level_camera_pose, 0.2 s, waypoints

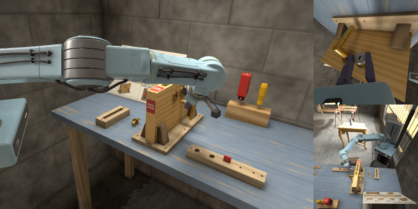R 129 319 694, -14 79 60, -55 44 -71, 27. Base. Camera 486, 2 42 91, 100 -5 0
R532580423486579560445544429027 B500500500

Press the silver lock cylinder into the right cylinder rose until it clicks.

R531580431481576562453548426000
